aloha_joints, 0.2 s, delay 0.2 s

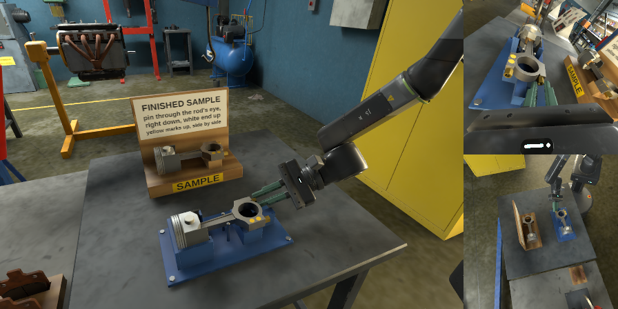R joints 35 49 92 106 48 8, 621 -178 55, 88 26 -40, 44 -74 51, 14. Torso joints 418. Base. Camera 628 290 465, 11 -85 -52, -99 -13 1
[0.614, 0.863, 1.602, 1.843, 0.839, 0.132, 0.12, 0.418, 0.000, 0.000, 0.000]

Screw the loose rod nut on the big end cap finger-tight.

[0.613, 0.895, 1.425, 1.429, 1.001, 1.089, 0.08, 0.418, 0.000, 0.000, 0.000]
